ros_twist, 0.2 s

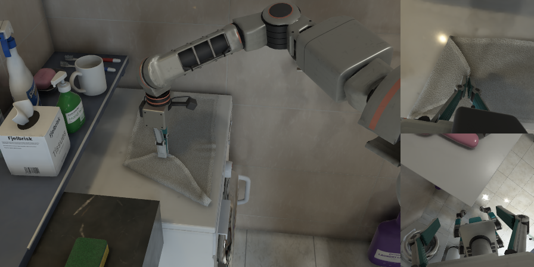R 495 19 899, 0 0 -100, 0 -100 0, 144. L -164 768 777, 0 0 -100, 77 64 0, 4. Camera -626 -19 1596, 46 61 -64, 79 -61 -1

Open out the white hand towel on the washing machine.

right_twist: {linear: {x: 0.000, y: 0.000, z: 0.000}, angular: {x: 0.00, y: 0.00, z: 0.00}}
right_gripper: {position: 0.144}
left_twist: {linear: {x: -0.084, y: -0.032, z: 0.085}, angular: {x: 0.00, y: 0.00, z: -0.37}}
left_gripper: {position: 0.004}
